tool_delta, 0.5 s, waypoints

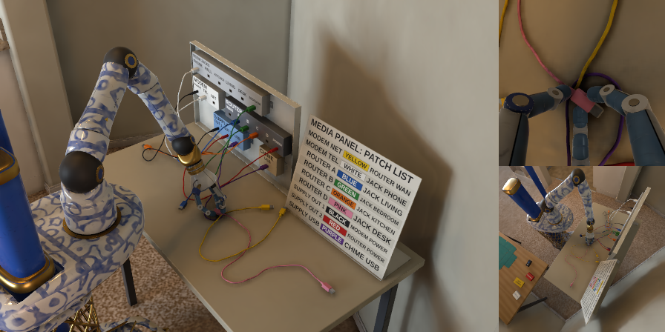R -105 1232 1397, 41 87 -28, -72 49 49, 19, tips 0 -23 147, 15 7 146, -13 5 144. Base. Camera 2030, 0 60 80, 100 0 0

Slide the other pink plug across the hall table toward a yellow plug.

R500500500500500500485t500500500i492500497m506501498 B500500500
